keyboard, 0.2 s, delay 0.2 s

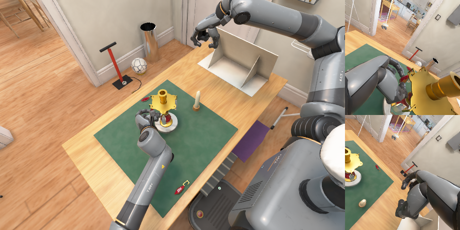R 123 421 601, 11 99 -4, -81 11 57, 16, tips 17 23 107, 26 69 109, 6 44 74, -13 40 66. L -107 608 402, 39 49 78, 92 -27 -29, 5, tips 16 -30 108, 25 -59 109, 6 -44 68, -13 -41 60. Camera 762, -3 84 54, 100 3 0

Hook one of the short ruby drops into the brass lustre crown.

L> a1 x5
